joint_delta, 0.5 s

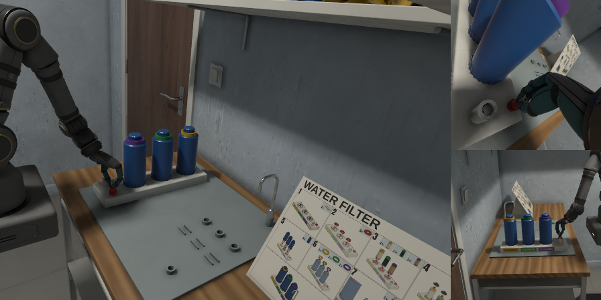R joints -26 16 5 141 -72 44 144, 362 55 85, 3 -5 -100, 65 -76 6, 3, tips 13 32 103, 20 47 104, 5 47 103. Torso joints 573. Base. Camera 66 -805 608, 61 69 -39, 78 -62 12

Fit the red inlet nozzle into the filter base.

R504486503502522500473497t501510497i499496499m500496499 B500500500
